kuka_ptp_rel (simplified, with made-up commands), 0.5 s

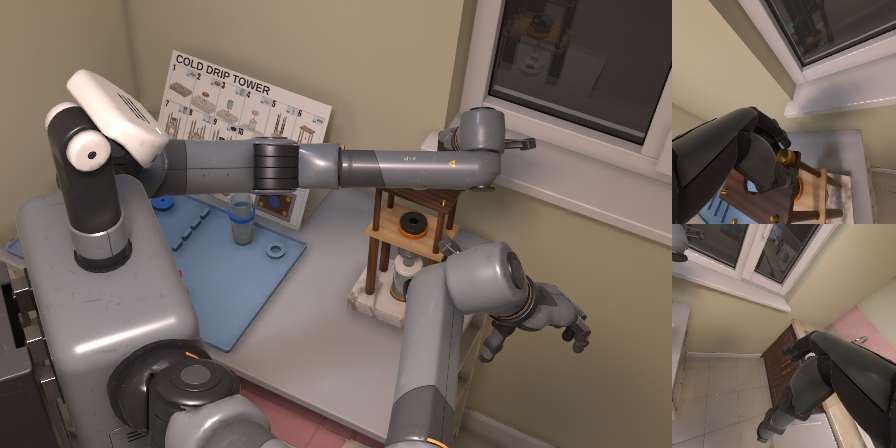R joints 79 94 -65 133 75 -69 64, 543 -226 1337, 0 0 -100, 100 0 0, 96, tips 17 -13 122, 29 106 123, 6 107 125, -18 107 121. L joints 63 19 -37 47 14 -101 99, 734 251 1157, 0 -1 -100, -23 -97 1, 31, tips 17 -23 123, 26 -70 125, 6 -71 124, -13 -40 66. Torso joints 867. Base. Camera -13 -780 2315, 30 62 -72, 91 -40 3

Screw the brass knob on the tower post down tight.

R: PTP_REL {A1 -0.13, A2 -0.04, A3 -0.09, A4 -0.34, A5 0.02, A6 0.22, A7 -0.28}
L: PTP_REL {A1 0.61, A2 -0.44, A3 -0.50, A4 -1.43, A5 0.07, A6 0.75, A7 -0.13}
L: GRIP(29.2)
L: SET_thumb({thumb_x -0.8, thumb_y -2.9, thumb_z -0.2})
L: SET_index({index_x -0.3, index_y 3.0, index_z 0.0})
L: SET_middle({middle_x 0.0, middle_y 2.5, middle_z 0.2})
